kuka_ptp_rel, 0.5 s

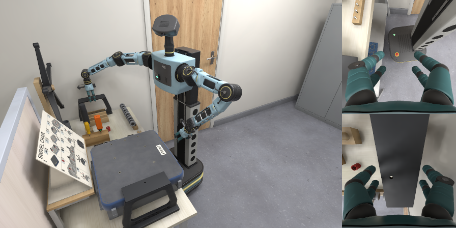R joints 84 67 -111 48 -73 69 -100, 458 -609 871, 0 0 -100, -20 -98 0, 96, tips 18 -56 131, 19 56 131, -19 56 131, -19 -55 132. L joints 52 96 -124 133 82 -22 10, 132 225 781, -8 -55 -83, -99 14 0, 60, tips 19 38 131, 19 -38 131, -19 -38 131, -19 38 131. Torso joints 728. Base. Camera 836 1037 1635, -51 -68 -52, -79 61 -2

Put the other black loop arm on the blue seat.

R: GRIP(71.2)
R: SET_thumb({thumb_x 0.0, thumb_y 13.1, thumb_z 1.0})
R: SET_index({index_x 0.0, index_y -10.6, index_z 0.0})
R: SET_middle({middle_x 0.0, middle_y -10.9, middle_z 0.0})
R: SET_ring({ring_x 0.0, ring_y 11.1, ring_z 0.1})
L: GRIP(60.0)
